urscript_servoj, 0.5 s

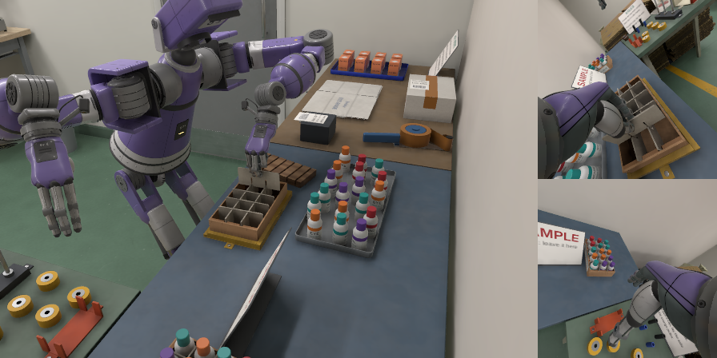R joints 125 112 -66 115 -100 86 -150, 330 -540 274, 0 0 -100, 86 -50 0, 96, tips 15 -12 123, 21 106 124, 4 106 125, -13 107 122. L joints 129 39 -107 134 66 -44 31, 364 -19 108, 6 0 -100, -28 96 -2, 0, tips 14 -39 124, 23 -52 125, 6 -53 125, -10 -42 56. Torso joints 406. Base. Camera 1017 -839 741, -51 68 -53, 81 59 -2
servoj([2.1734, 1.9523, -1.1590, 1.9986, -1.7385, 1.5052, -2.6104]) # right
rq_move(0) # right
set_thumb([0.015, -0.012, 0.123]) # right
set_index([0.021, 0.106, 0.124]) # right
set_middle([0.004, 0.106, 0.125]) # right
set_ring([-0.013, 0.107, 0.122]) # right
servoj([2.2475, 0.6815, -1.8696, 2.3423, 1.1593, -0.7593, 0.5399]) # left
rq_move(255) # left
set_thumb([0.014, -0.039, 0.124]) # left
set_index([0.023, -0.052, 0.125]) # left
set_middle([0.006, -0.053, 0.125]) # left
set_ring([-0.010, -0.042, 0.056]) # left
set_torso([0.406])
set_base([0.000, 0.000, 0.0000])

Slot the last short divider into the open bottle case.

servoj([2.2280, 0.6834, -1.8757, 2.3319, 1.1657, -0.7415, 0.5281]) # left
set_thumb([0.016, -0.051, 0.120]) # left
set_index([0.022, -0.046, 0.123]) # left
set_middle([0.006, -0.048, 0.123]) # left
set_ring([-0.010, -0.042, 0.057]) # left
